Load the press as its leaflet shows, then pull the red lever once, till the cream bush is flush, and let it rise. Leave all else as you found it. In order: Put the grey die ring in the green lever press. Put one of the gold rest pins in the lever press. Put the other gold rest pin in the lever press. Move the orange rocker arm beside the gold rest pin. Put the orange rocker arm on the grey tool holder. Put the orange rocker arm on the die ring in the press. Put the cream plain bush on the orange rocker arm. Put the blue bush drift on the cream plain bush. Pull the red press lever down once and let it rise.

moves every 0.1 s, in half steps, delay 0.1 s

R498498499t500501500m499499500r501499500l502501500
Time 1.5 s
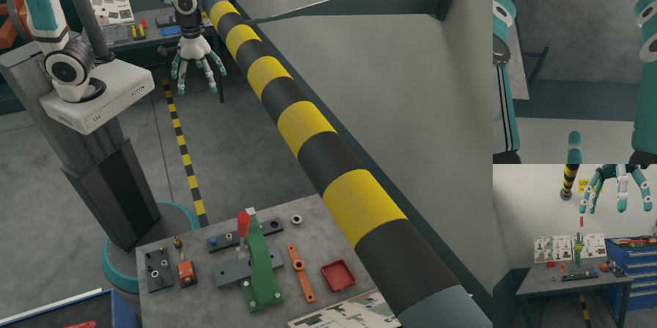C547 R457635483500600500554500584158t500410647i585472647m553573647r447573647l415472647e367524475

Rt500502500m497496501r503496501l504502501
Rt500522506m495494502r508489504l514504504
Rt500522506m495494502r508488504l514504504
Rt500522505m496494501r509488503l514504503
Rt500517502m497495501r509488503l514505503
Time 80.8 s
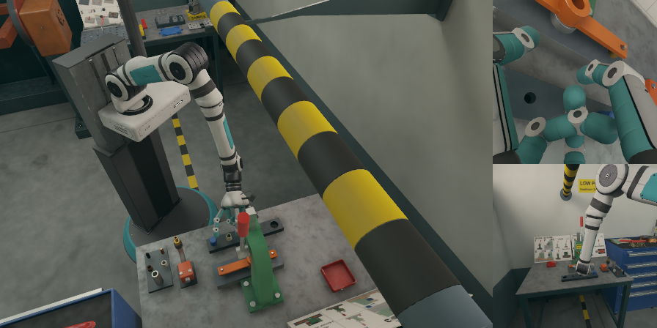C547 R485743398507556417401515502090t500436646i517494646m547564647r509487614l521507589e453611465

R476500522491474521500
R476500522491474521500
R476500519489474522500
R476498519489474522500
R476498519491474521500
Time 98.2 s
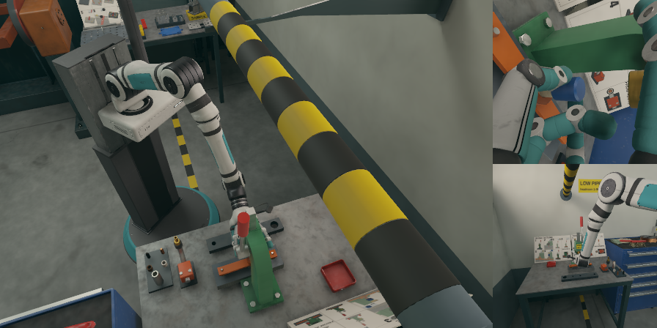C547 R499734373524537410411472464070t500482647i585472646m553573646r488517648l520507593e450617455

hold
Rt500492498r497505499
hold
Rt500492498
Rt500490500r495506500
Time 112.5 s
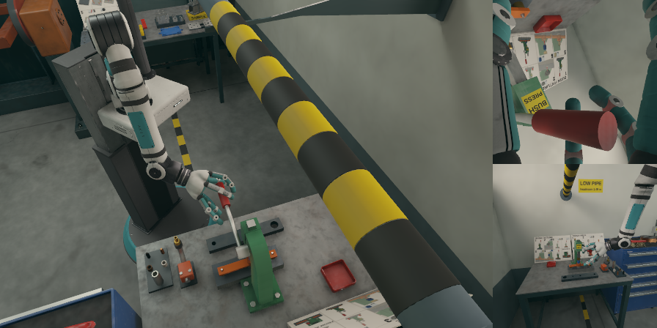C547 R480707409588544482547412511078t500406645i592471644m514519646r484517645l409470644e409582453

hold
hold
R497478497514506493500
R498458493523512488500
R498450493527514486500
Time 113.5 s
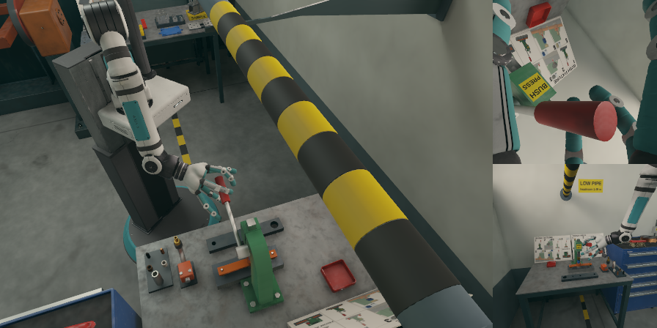C547 R481691406591536481532408477078t500406646i592471644m514520646r486517645l409470644e405577459

R503446481533514483500
R504448480534512484500
R505450478534512484500
R506450477534512484500
R506452474531512484500
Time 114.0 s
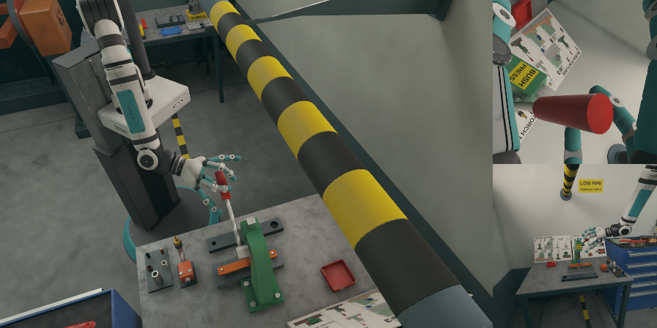C547 R483678401593531480517416449077t500406646i592471644m514520646r485515645l409470644e402573464

R506454471531510484500
R507454470533510483500
R508456468531508482500
R511458465531508482500
R512458461532508480500
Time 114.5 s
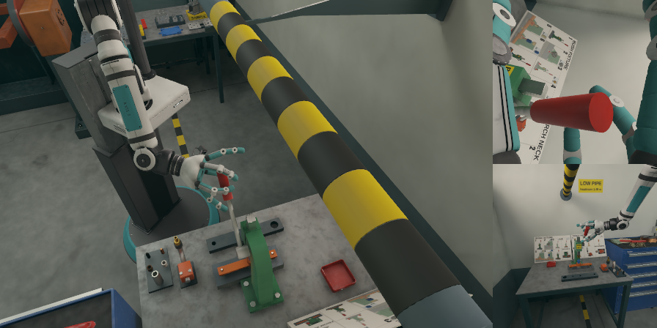C547 R486665392595522480498437423077t500406646i592471644m514520646r484514644l409470644e401572465

R512458458531506479500
R513462453529506480500
R514464449531506482500
R515464445532506480500
R514468439532504480500
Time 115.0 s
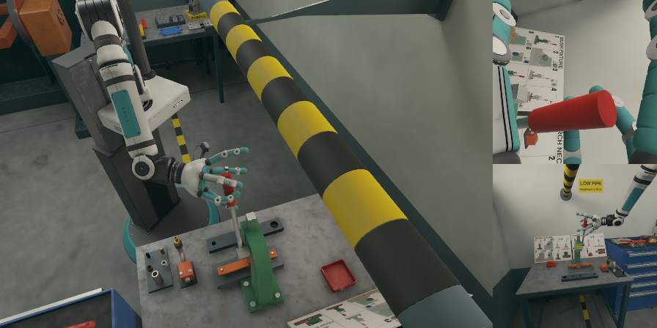C547 R491654379597511479484465408077t500406646i592471644m514520646r484513644l409470644e402575460

R517472433533504483500
R518478429533504483500
R519482427533502483500
R520490426533502486500
R517496426531502487500
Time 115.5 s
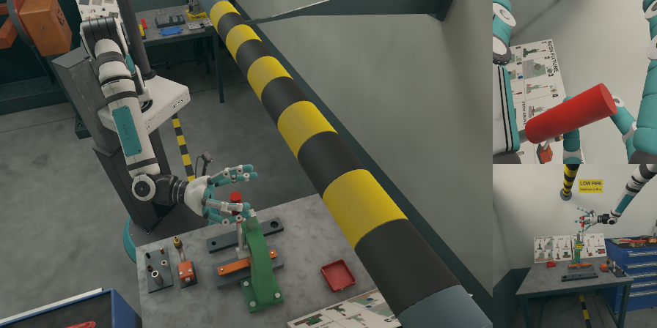C547 R496648359598503479479499402077t500406646i592471644m514520646r484513644l409470644e405584450

R504502433525502489500
R485504446514502493500
R451502478505502497500
R421498510
R409496528
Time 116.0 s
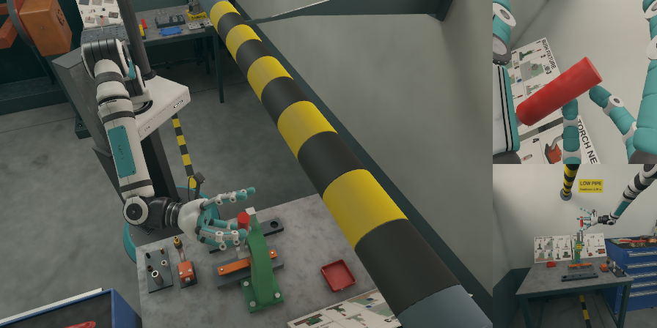C547 R492649346598500479479516404077t500406646i592471644m514520646r484513644l409470644e405593440

R410498537
R415500543
R422500544
R441498537
R461500525
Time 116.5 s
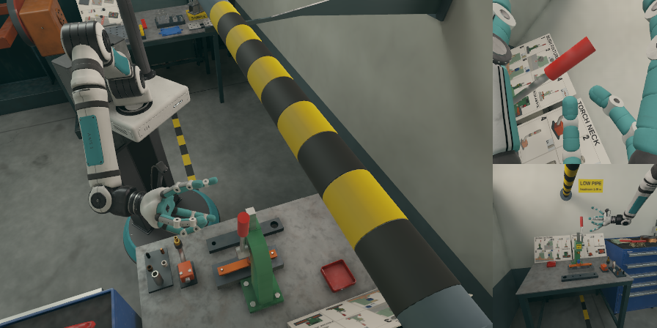C547 R470649354597500478478516404077t500406646i592471644m514520646r484512644l409470644e395584446

R481498513
hold
hold
Ri494502503m504505499r499511502l506502503
R499498504m504506500r500510501
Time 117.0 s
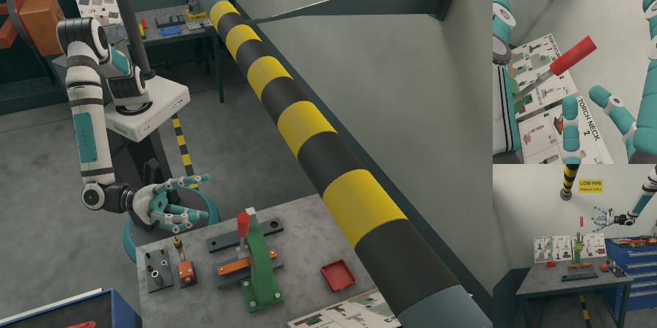C547 R465649357598500478479516404077t500406646i592471644m514520646r484513644l409470644e392583447

Rm508511504r496513505
Rm508511503r493512504
Rm508511503r492511503
Rm508511502r492511503
Rm508511501r492511502
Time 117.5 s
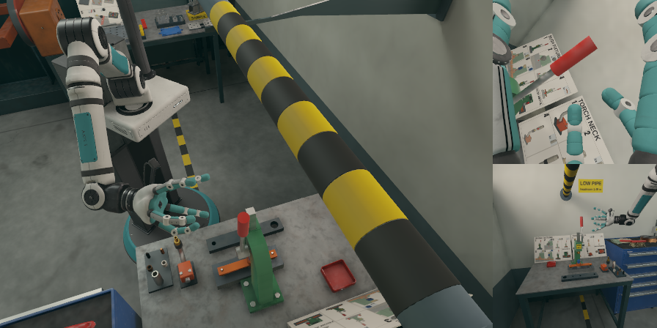C547 R465649357598500478479516404100t500406646i586472646m525534649r477531649l414472647e392583448

Rt500501500m508512501r492511501
Rm508512500r492512501
Rt500501500m508512499r492512500
Rt500501500m509511499r492512499
Rt500501501m509511498r491512499
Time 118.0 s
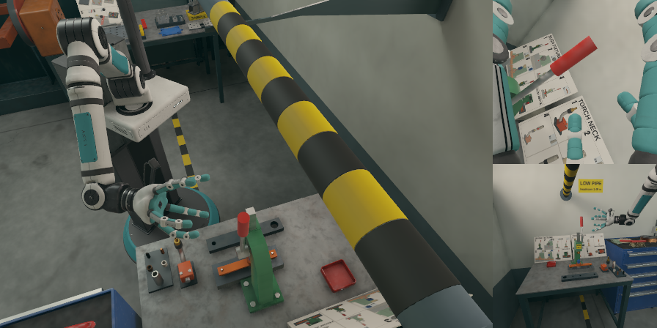C547 R465649357598500478479516404127t500407646i586472646m537551650r465548651l414472647e392583448

Rt500502501m508510498r491511498
Rm506509498r492511497
Rm504506499r493509498
Rt500501500m503505500r495507499
Rm503504500
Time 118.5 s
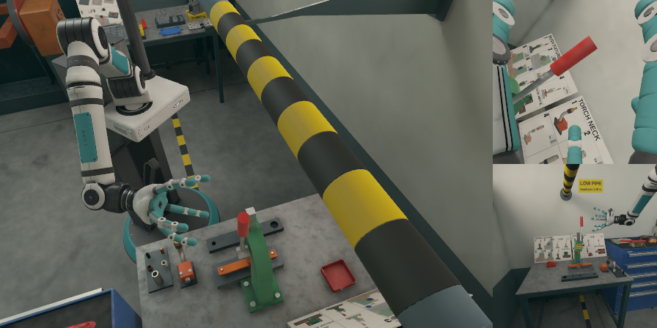C547 R465649357598500478479516404150t500409647i586472646m547564648r453564648l414472647e392583448

Rm503504499r497504499
Rm503504499r497504499
Rm503504499r497504499
Rm503504499r497504499
Rr498503499
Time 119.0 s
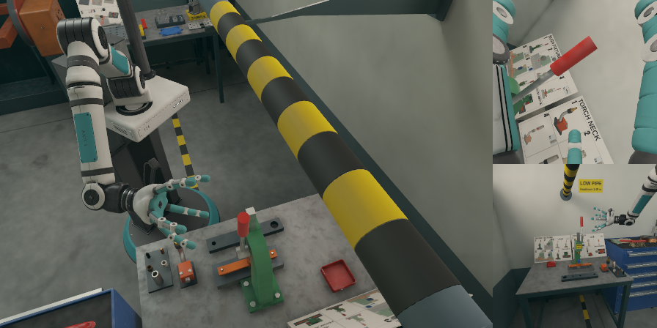C547 R465649357598500478479516404158t500410647i586472646m552571647r449570647l414472647e392583448

hold
hold
hold
hold
hold
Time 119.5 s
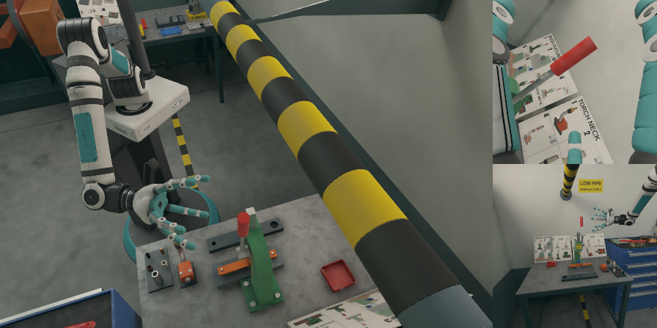C547 R465649357598500478479516404158t500410647i586472646m553572647r448572647l414472647e392583448

done
